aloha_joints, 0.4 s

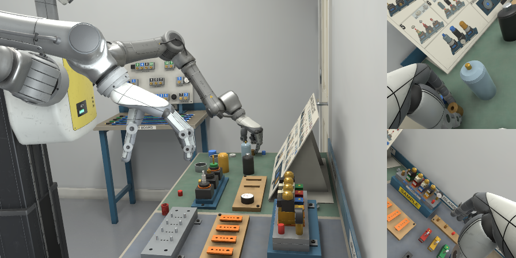R joints 65 125 -73 126 -86 40 -156, 423 -448 306, 0 0 -100, 100 0 0, 104, tips 9 -10 133, 25 112 135, 7 113 135, -11 113 131. L joints 79 71 -129 89 61 6 37, 652 454 22, 0 0 -100, -86 50 0, 5, tips 16 -36 134, 17 -68 135, 7 -47 77, -11 -44 69. Torso joints 811. Base. Camera 570 -1200 535, -9 97 -24, 99 8 -8
[1.370, 1.241, -2.254, 1.559, 1.067, 0.110, 0.651, 0.05, 0.016, -0.036, 0.134, 0.017, -0.068, 0.135, 0.007, -0.047, 0.077, -0.011, -0.044, 0.069, 1.129, 2.181, -1.275, 2.197, -1.498, 0.689, -2.729, 1.00, 0.009, -0.010, 0.133, 0.025, 0.112, 0.135, 0.007, 0.113, 0.135, -0.011, 0.113, 0.131, 0.811, 0.000, 0.000, 0.000]

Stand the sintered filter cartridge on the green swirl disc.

[1.603, 1.257, -2.487, 1.646, 0.996, 0.186, 0.751, 0.00, 0.017, -0.048, 0.130, 0.018, -0.059, 0.132, 0.007, -0.047, 0.072, -0.011, -0.044, 0.064, 1.130, 2.183, -1.275, 2.196, -1.495, 0.689, -2.733, 1.00, 0.009, -0.010, 0.133, 0.025, 0.112, 0.135, 0.007, 0.113, 0.135, -0.011, 0.113, 0.131, 0.810, 0.000, 0.000, 0.000]
